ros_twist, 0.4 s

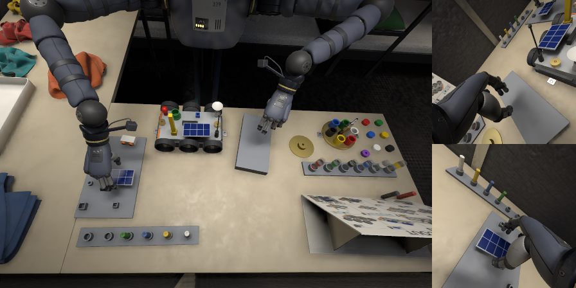R 658 -300 73, 1 -1 -100, 100 -1 1, 68, tips 15 5 125, 24 88 126, 7 88 126, -10 40 66, -22 39 60. L 479 210 134, 0 -1 -100, -91 42 0, 32, tips 15 -23 124, 24 -70 125, 6 -70 125, -10 -40 66, -21 -39 60. Base. Camera 883 -7 744, -46 6 -89, 1 100 6

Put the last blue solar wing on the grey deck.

right_twist: {linear: {x: -0.001, y: 0.001, z: -0.053}, angular: {x: 0.02, y: -0.01, z: 0.03}}
right_gripper: {position: 0.056}
right_thumb: {thumb_x: 0.000, thumb_y: 0.015, thumb_z: 0.000}
right_index: {index_x: 0.000, index_y: -0.020, index_z: 0.000}
right_middle: {middle_x: 0.000, middle_y: -0.018, middle_z: 0.000}
right_ring: {ring_x: 0.000, ring_y: 0.000, ring_z: 0.000}
right_little: {little_x: 0.000, little_y: 0.000, little_z: 0.000}
left_twist: {linear: {x: 0.000, y: 0.000, z: 0.000}, angular: {x: 0.00, y: 0.00, z: 0.00}}
left_gripper: {position: 0.032}
left_thumb: {thumb_x: 0.000, thumb_y: 0.000, thumb_z: 0.000}
left_index: {index_x: 0.000, index_y: 0.000, index_z: 0.000}
left_middle: {middle_x: 0.000, middle_y: 0.000, middle_z: 0.000}
left_ring: {ring_x: 0.000, ring_y: 0.000, ring_z: 0.000}
left_little: {little_x: 0.000, little_y: 0.000, little_z: 0.000}
cmd_vel: {linear: {x: 0.000, y: 0.000}, angular: {z: 0.000}}
